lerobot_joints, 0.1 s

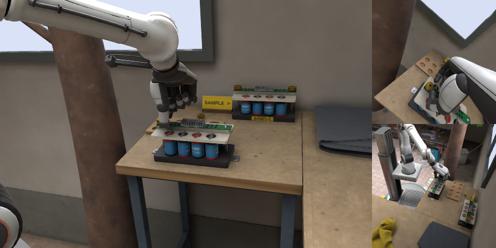R joints 46 -7 118 24 53 -78, 477 -267 91, 4 2 -100, 100 -6 3, 15, tips 24 41 155, 24 92 156, 8 61 105, -14 58 94, -30 56 85. Torso joints 363. Base. Camera -345 -410 438, 91 11 -39, 9 -99 -7
{"j1.pos": 46.2, "j2.pos": -6.7, "j3.pos": 118.0, "j4.pos": 24.1, "j5.pos": 52.9, "j6.pos": -77.7, "grip.pos": 11, "thumb_x.pos": 24.2, "thumb_y.pos": 40.8, "thumb_z.pos": 154.7, "index_x.pos": 24.3, "index_y.pos": 92.0, "index_z.pos": 156.5, "middle_x.pos": 8.4, "middle_y.pos": 61.3, "middle_z.pos": 104.9, "ring_x.pos": -13.9, "ring_y.pos": 57.6, "ring_z.pos": 93.8, "little_x.pos": -30.0, "little_y.pos": 55.6, "little_z.pos": 84.7, "t1.pos": 363.4, "forward.pos": 0.0, "left.pos": 0.0, "turn_left.pos": 0.0}

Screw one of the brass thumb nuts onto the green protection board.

{"j1.pos": 44.5, "j2.pos": -8.1, "j3.pos": 119.3, "j4.pos": 24.0, "j5.pos": 51.4, "j6.pos": -75.7, "grip.pos": 10, "thumb_x.pos": 24.8, "thumb_y.pos": 41.6, "thumb_z.pos": 154.5, "index_x.pos": 24.3, "index_y.pos": 91.4, "index_z.pos": 156.4, "middle_x.pos": 8.3, "middle_y.pos": 61.6, "middle_z.pos": 105.3, "ring_x.pos": -13.9, "ring_y.pos": 57.6, "ring_z.pos": 93.4, "little_x.pos": -30.0, "little_y.pos": 55.7, "little_z.pos": 84.3, "t1.pos": 363.4, "forward.pos": -0.1, "left.pos": 0.0, "turn_left.pos": 0.0}
